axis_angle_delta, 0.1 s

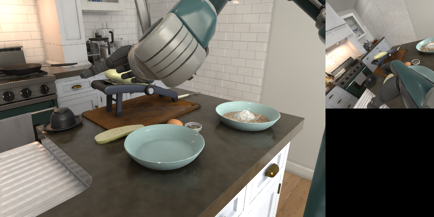R 516 3 275, 88 33 -34, 35 -94 0, 96, tips 15 -12 123, 20 106 124, 4 93 125, -13 99 122, -28 102 103. Camera 92 257 362, 67 -66 -35, -70 -71 -2

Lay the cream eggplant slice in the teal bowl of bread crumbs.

position: 0.0 -0.1 0.1; rotation: -0.80 -0.59 -0.11 0.1; gripper: 7.2; index: -0.4 0.0 0.0; middle: 0.2 -4.9 -4.1; ring: 0.2 -5.9 -4.3; little: 0.7 -5.9 -1.7
